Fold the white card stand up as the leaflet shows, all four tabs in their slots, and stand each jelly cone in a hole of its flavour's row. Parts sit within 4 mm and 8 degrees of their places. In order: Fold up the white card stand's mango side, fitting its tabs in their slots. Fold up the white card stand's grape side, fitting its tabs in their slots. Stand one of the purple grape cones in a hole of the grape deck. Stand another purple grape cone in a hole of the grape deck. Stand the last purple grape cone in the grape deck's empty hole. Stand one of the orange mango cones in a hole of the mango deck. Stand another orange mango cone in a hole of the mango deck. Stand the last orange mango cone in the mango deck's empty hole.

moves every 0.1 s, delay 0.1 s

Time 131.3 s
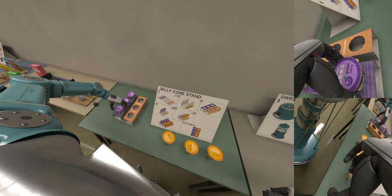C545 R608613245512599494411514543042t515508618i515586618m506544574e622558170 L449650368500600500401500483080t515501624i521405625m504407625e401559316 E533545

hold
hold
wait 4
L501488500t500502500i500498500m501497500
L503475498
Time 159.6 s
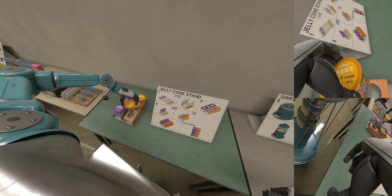C545 R608613245512599494411514543042t515508618i515586618m506544574e622558170 L473623357500600500401500483065t515495624i521414626m504415625e397550314 E533545

hold
hold
hold
L500509499
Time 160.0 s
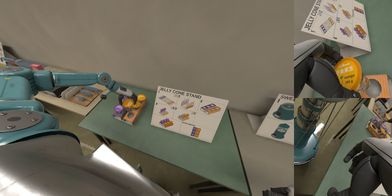C545 R608613245512599494411514543042t515508618i515586618m506544574e622558170 L472624358500600500401500483065t515495624i521414626m504415625e396549314 E533545

L500521500
L500532500
L500536500
L500536500
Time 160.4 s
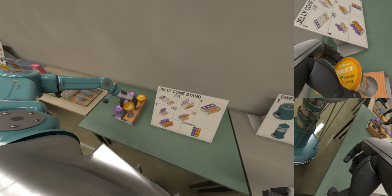C545 R608613245512599494411514543042t515508618i515586618m506544574e622558170 L472635358500600500401500483065t515495624i521414626m504415625e399554316 E533545

L500532500
L500525500
L499518499e506506504
L499514500
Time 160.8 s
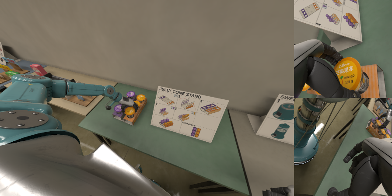C545 R608613245512599494411514543042t515508618i515586618m506544574e622558170 L472647358500600500401500483065t515495624i521414626m504415625e402559318 E533545

L500512500t499492500i500505500m500504500
L500508500t500497500i500502500m500501500
Lt500501500i500499500m500499500
Li500498500m500498500
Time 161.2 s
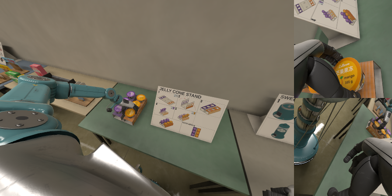C545 R608613245513599494411514543042t515508618i515586618m506544574e622558170 L472650358500600500401500483069t515497624i521413625m504414625e404560318 E533545

Lt500501500i500498500m500498500
Lt500502500i500498500m500497500
Lt500506500i500494500m500493500
Lt500510500i500490500m500489500
Lt500507500i500492500
Lt500502500
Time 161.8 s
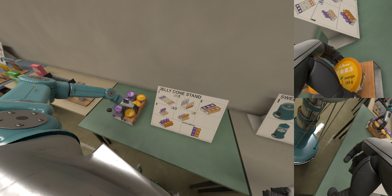C545 R608613245512599494411514543042t515508618i515586618m506544574e622558170 L472650358500600500401500483082t515503624i521406626m504407625e404560318 E533545

Lt500498500
hold
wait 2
L500489500m501500500
L501476499
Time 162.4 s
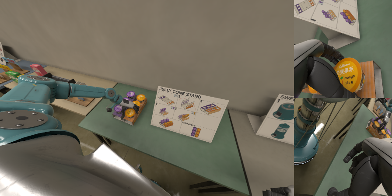C545 R608613245512599494411514543042t515508618i515586618m506544574e622558170 L472650358500600500401500483088t515504624i521402626m504402625e403560318 E533545

L504463497
L508456494
L514453490
L519454486
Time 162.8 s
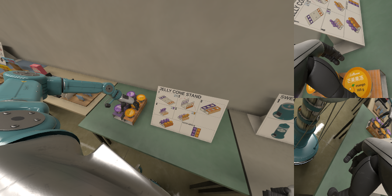C545 R608613245512599494411514543042t515508618i515586618m506544574e622558170 L474634356500600501401500483088t515504624i521402626m504402625e399552316 E533545

L520458484
L519462485
L516471488
L511480491
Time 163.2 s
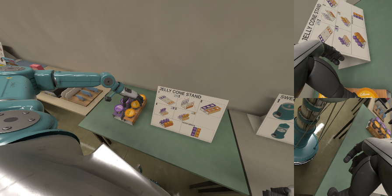C545 R608613245512599494411514543042t515508618i515586618m506544574e622558170 L482617350500600501401500483088t515504624i521402626m504402625e397549315 E533545

L506490495
hold
hold
hold
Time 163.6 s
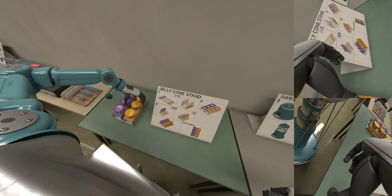C545 R608613245512599494411514543042t515508618i515586618m506544574e622558170 L484613348500600500401500483088t515504624i521402626m504402625e397548315 E533545

hold
hold
hold
hold
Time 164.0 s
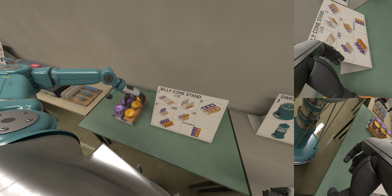C545 R608613245512599494411514543042t515508618i515586618m506544574e622558170 L484613348500600500401500483088t515504624i521402626m504402625e397548315 E533545

hold
hold
hold
hold
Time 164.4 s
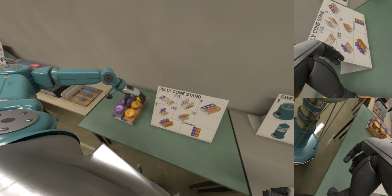C545 R608613245512599494411514543042t515508618i515586618m506544574e622558170 L484613348500600500401500483088t515504624i521402626m504402625e397548315 E533545

done
